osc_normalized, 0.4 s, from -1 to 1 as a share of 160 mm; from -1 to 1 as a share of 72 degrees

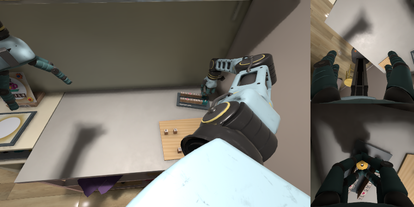R 258 -730 869, 0 0 -100, -83 56 0, 0, tips 19 -6 131, 19 6 130, -19 5 130, -19 -3 129. L 514 -31 1225, 0 0 -100, 0 -100 0, 112, tips 19 66 131, 19 -66 131, -19 -66 131, -19 66 131. Base. Camera 106 -61 1457, 44 -48 -76, -74 -68 0

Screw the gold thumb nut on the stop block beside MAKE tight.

[0.000, 0.000, 0.000, 0.000, 0.000, -0.003, 0.76, 0.000, -0.057, 0.012, 0.000, 0.074, 0.019, 0.000, 0.084, 0.019, 0.000, -0.084, 0.020, 0.000, 0.000, 0.000, 0.000, 0.000, 0.000, -1.00, 0.000, 0.000, 0.000, 0.000, 0.000, 0.000, 0.000, 0.000, 0.000, 0.000, 0.000, 0.000, 0.000, 0.000, 0.000]
